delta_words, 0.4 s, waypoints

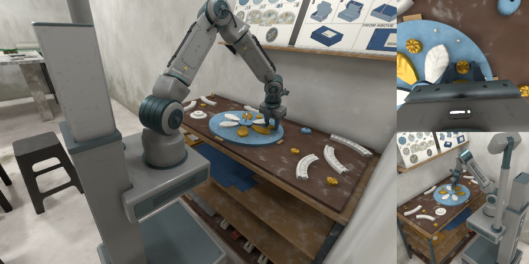R 368 411 814, 24 95 20, 64 0 -77, 39. Base. Camera 458, 1 49 87, 100 -2 0

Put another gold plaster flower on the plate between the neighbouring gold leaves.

R up 5 tipaway 0 open 1 B500500500
